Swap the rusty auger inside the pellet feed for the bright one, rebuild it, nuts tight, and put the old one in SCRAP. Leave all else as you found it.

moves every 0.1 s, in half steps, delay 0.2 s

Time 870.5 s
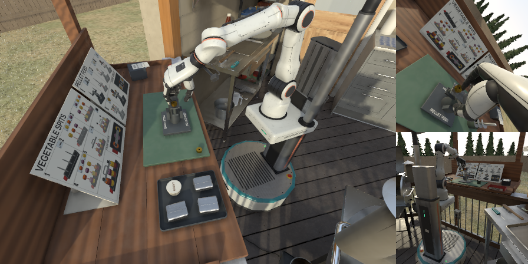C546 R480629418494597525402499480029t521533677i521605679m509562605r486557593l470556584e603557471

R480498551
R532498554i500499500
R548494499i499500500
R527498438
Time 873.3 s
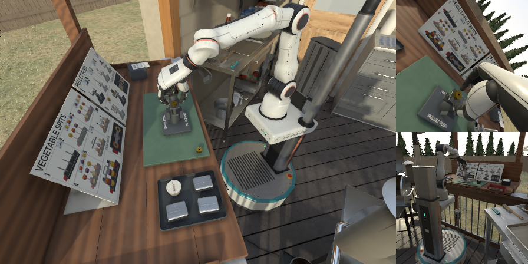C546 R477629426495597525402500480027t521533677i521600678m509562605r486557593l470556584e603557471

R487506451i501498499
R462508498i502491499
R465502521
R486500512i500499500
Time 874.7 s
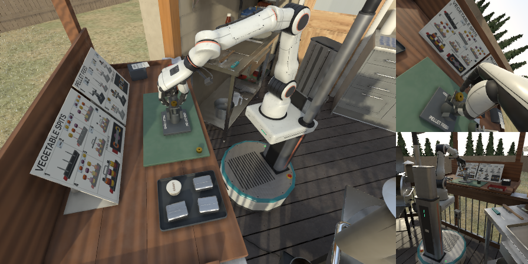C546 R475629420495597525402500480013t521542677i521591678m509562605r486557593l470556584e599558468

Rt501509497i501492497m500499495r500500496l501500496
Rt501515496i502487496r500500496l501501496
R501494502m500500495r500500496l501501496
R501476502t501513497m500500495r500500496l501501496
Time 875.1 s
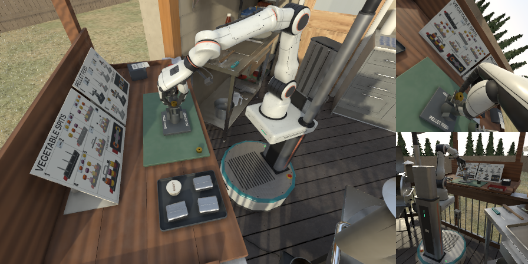C546 R475629420495597525402500480009t522544676i522587677m509561602r486557591l470556582e599558468

R504458499r500500496
R521456488m500500496r500501496l500501497
R542466473m500500496r499501496l500501497
R563486457m500500496r499501496l500501497
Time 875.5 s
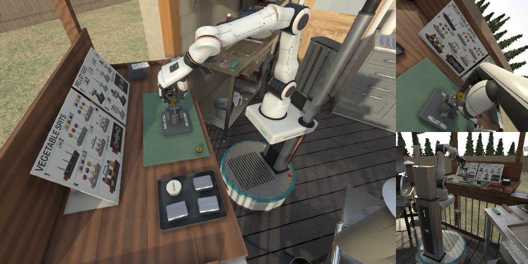C546 R475623420495597525402500480008t521545676i522587677m509561596r486557586l470557577e600558469

R577506446m500501496l500501497
R579532445500500500500r500502498l500501498
R571548451m500502498
R558570460
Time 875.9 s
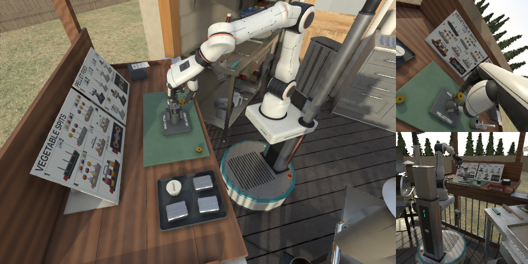C546 R491624408494597525402499480009t521545676i522587677m510562591r486558581l469559573e606556470

R539584472m500501499r499502499
R523598486
R509600495
R501600502
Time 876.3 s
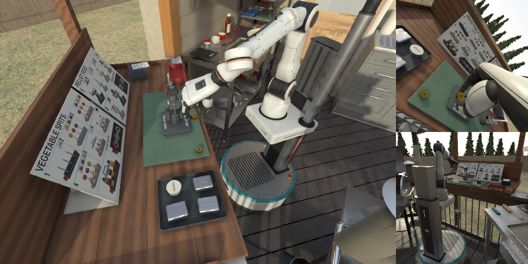C546 R500642401494596526402499480010t521545676i522587677m510564589r486560580l469559573e607557469

R501596502
R501580502
R501560502
R500540503
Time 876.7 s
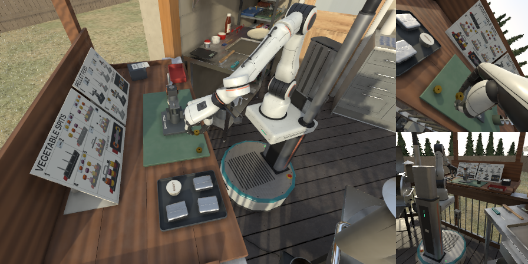C546 R500660401495596526402500480010t521545676i522587677m510564589r485561580l469559573e602558464

R501526504
R501514504
hold
hold
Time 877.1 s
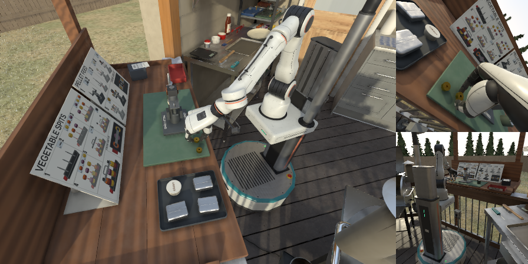C546 R500669401494597526402500480010t521545676i522587677m510564589r485561580l469559573e601559462

Rt501506499i501494499
R500498503t501500500i500499500
Rt500499500i500501500
R501492502t500498500
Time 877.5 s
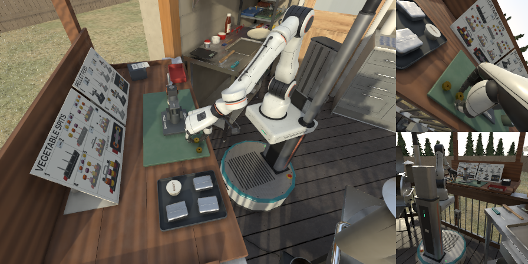C546 R500669401494597525402500480010t521544676i522588678m510564589r485561580l469559573e601559462

R501466502t500498500i500501500
R501436502t500497500i500502500
R501408504t500491500i500510500m500498504r500499502l500499502
R501394504499502498500t500486500i499515500m500497506r500497509l501497508
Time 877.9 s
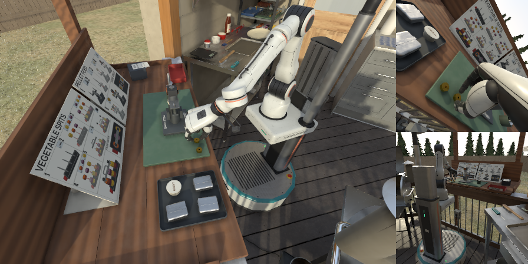C546 R500662401494597525402499480014t521541676i522590678m510564589r485561580l469559573e603558464

R498386507497506500500t500483500i499518500m499498511r500499507l500499506
R495388512497512500500t500486500i499514500m499500509r500499503l500499503
R488396520494522499500m499501508r500500503l500500502
R482410525490530501500
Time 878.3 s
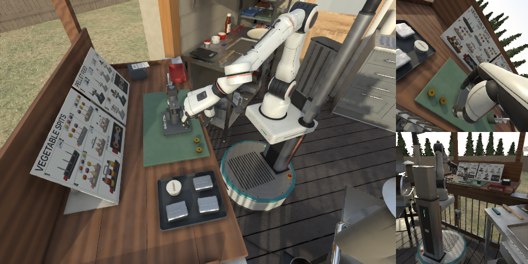C546 R499636402495597523401498486043t521522676i521612678m509561601r486558587l469557579e607556469

R479428528488536502500m500500503r500500503l501500502
R479448528488538502500r500500503l501500502
R479462528490536501500r500500503l501500502
R479462528490536501500r500499502l501500502
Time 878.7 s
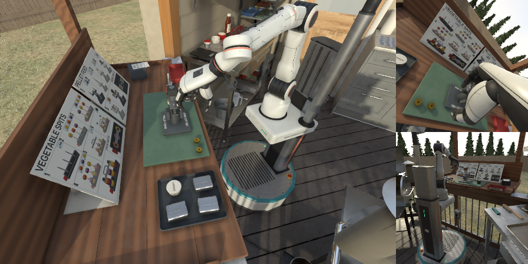C546 R496623407498599515400497509046t521519676i521613678m509561605r486558591l469556582e607556469

R479462528488538502500r500499502l501499502
R479464528490536503500
R480468529488536505500
R482472528488536505500
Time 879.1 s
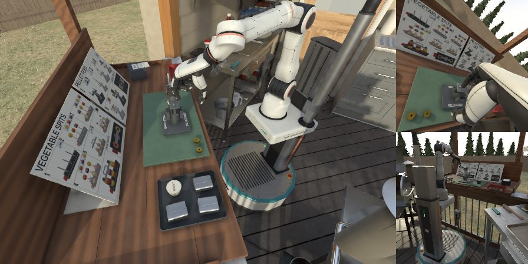C546 R491615412500600507407498536046t521519676i521613678m509561605r486557594l470556584e603557467

R482478531486534509500
R483484533487532513500
R486490533487530516500
R486498530487528519500
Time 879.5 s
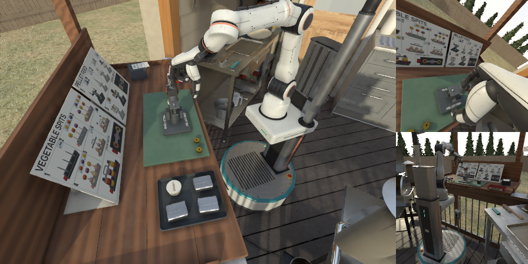C546 R486610418492600496421496562046t521519676i521613678m509561605r486557594l470555585e602557468

R484504531485528520500
R487504532487528522500
R487506532487528522500
R488506529487528522500
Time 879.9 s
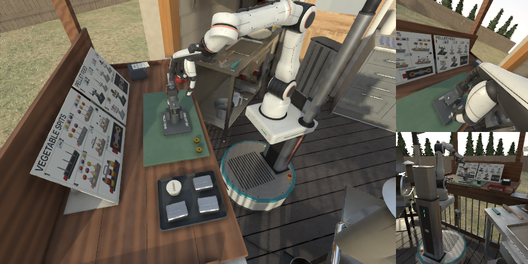C546 R482611424475596488437493578046t521519676i521613678m509561605r486557594l470555585e606556471

R488506529487528522500
R486508530485528523500
R486506530485528523500
R486506530487528522500
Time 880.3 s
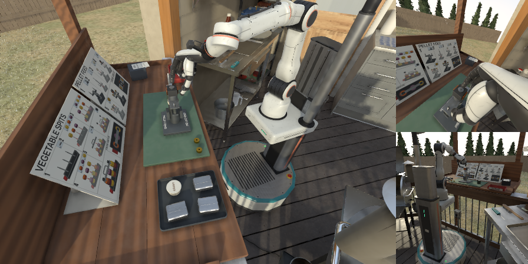C546 R478612429459590485453493588046t521519676i521613678m509561605r486557594l470555585e608556473

R486508527485528520500
R486508524485526520500
R490506522490522516500
R493504516493516511500
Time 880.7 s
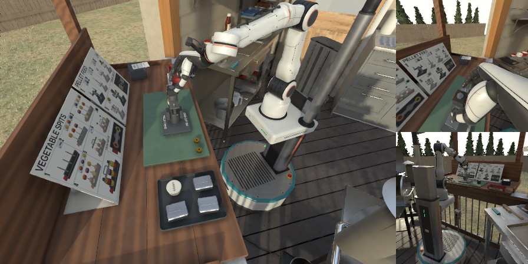C546 R474613435442580486473498596046t521519676i521613678m509561605r486557594l470555585e608556473

R498502510497508505500
hold
hold
hold
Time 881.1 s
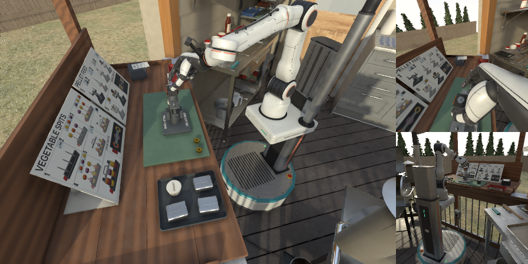C546 R473614437437577488480500598046t521519676i521613678m509561605r486557594l470555585e608556473

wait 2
R501516502498500501500t500503500i500497500
R503534503t500509500i500492500
R503542503t500512500i500488500
R503534503t500511500i500488500
